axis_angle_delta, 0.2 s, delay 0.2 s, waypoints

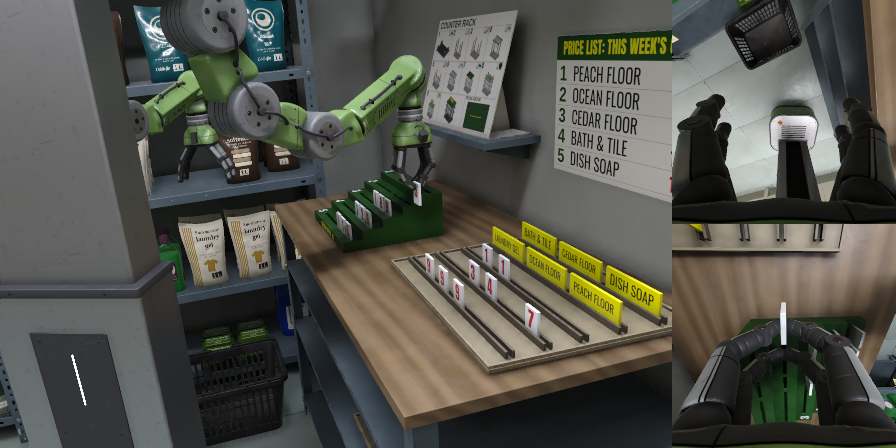R 479 -508 161, -2 -1 -100, -43 90 0, 1, tips 19 -9 146, 18 8 146, -18 5 146, -18 -6 145. L 639 102 167, 0 0 -100, 0 -100 0, 126, tips 18 74 147, 18 -74 147, -18 -74 147, -18 74 147. Base. Camera -852 -596 503, 93 20 -31, 18 -98 -9

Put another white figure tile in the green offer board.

right position: 6.4 2.8 0.0; rotation: 0.03 -0.75 0.66 0.4; gripper: 0.0; thumb: 0.0 1.0 -0.5; index: 0.0 -1.6 -0.8; middle: 0.0 -1.3 -0.6; ring: 0.0 1.2 -0.6
left position: 0.0 0.0 0.0; rotation: -0.96 -0.25 0.14 0.1
base: 0.0 0.0 0.0
